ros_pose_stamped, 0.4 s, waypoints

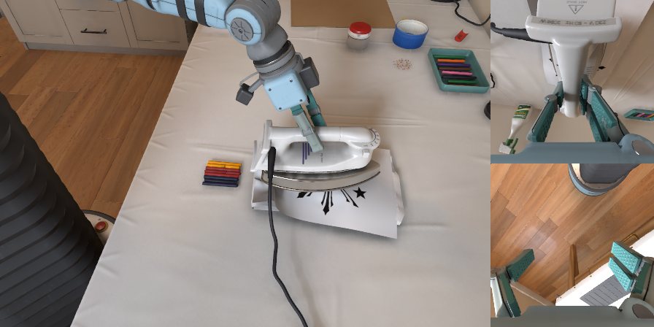R 455 -210 151, 0 0 -100, 0 100 0, 120. L 482 568 139, 40 27 -88, -72 69 -11, 24. Camera 765 211 585, -53 38 -76, 61 79 -2
right_pose: {position: {x: 0.4545, y: -0.2102, z: 0.1508}, orientation: {x: 0.000, y: -1.000, z: 0.001, w: 0.000}}
right_gripper: {position: 0.1200}
left_pose: {position: {x: 0.4817, y: 0.5685, z: 0.1389}, orientation: {x: -0.394, y: 0.885, z: 0.046, w: 0.245}}
left_gripper: {position: 0.0241}

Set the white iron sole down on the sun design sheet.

right_pose: {position: {x: 0.4544, y: -0.2119, z: 0.1504}, orientation: {x: 0.000, y: -1.000, z: 0.000, w: 0.000}}
left_pose: {position: {x: 0.4797, y: 0.5725, z: 0.1054}, orientation: {x: -0.388, y: 0.888, z: 0.046, w: 0.244}}
left_gripper: {position: 0.0005}
